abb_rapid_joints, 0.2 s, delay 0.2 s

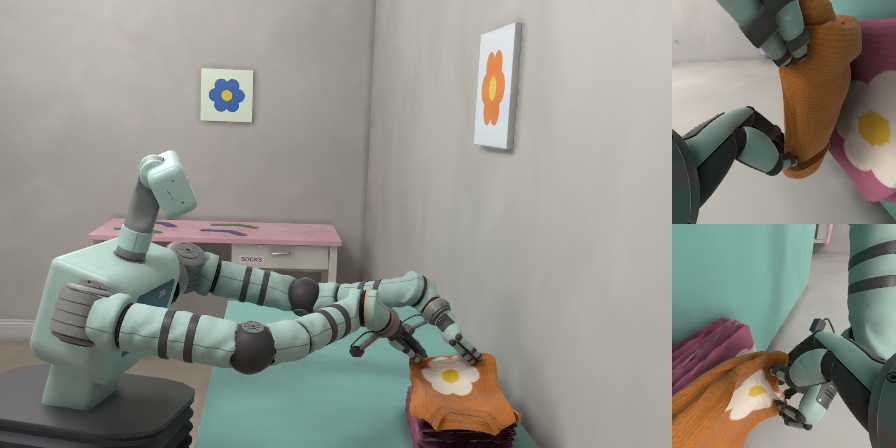R joints 97 18 -59 60 76 -46 -37, 703 141 145, 75 8 -66, -10 99 0, 0, tips 21 40 103, 13 51 104, 4 38 105. L joints 83 35 -30 49 89 -55 -65, 817 167 145, 71 9 -70, -21 97 -9, 1, tips 10 -26 104, 18 -39 105, 3 -40 106. Torso joints 133. Base. Camera 782 -1454 656, -17 98 -14, 98 18 4
T_ROB_R: MoveAbsJ [96.8,18.0,-58.8,60.2,75.5,-46.5,-37.1], vmax, fine, tool0;
T_ROB_R: g_MoveTo 0.0;
T_ROB_R: Set_thumb [20.9,39.8,102.9];
T_ROB_R: Set_index [13.2,50.9,103.7];
T_ROB_R: Set_middle [3.5,37.6,105.3];
T_ROB_L: MoveAbsJ [83.4,35.4,-29.5,48.6,89.0,-55.5,-64.9], vmax, fine, tool0;
T_ROB_L: g_MoveTo 0.9;
T_ROB_L: Set_thumb [10.5,-26.2,104.3];
T_ROB_L: Set_index [18.3,-39.3,104.6];
T_ROB_L: Set_middle [2.8,-40.0,106.5];
Set_torso [132.8];
Set_base [0.0,0.0,0.0];

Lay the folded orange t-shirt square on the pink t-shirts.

T_ROB_R: MoveAbsJ [97.9,12.3,-61.0,54.6,71.4,-47.2,-32.6], vmax, fine, tool0;
T_ROB_R: Set_thumb [18.0,68.6,83.4];
T_ROB_R: Set_index [17.1,32.1,95.0];
T_ROB_R: Set_middle [5.1,26.0,96.9];
T_ROB_L: MoveAbsJ [80.2,36.3,-26.7,47.3,93.6,-56.6,-70.6], vmax, fine, tool0;
T_ROB_L: g_MoveTo 0.0;
T_ROB_L: Set_thumb [17.7,-64.4,84.1];
T_ROB_L: Set_index [13.3,-15.2,88.9];
T_ROB_L: Set_middle [5.3,-25.4,97.2];
Set_base [0.0,0.1,0.0];
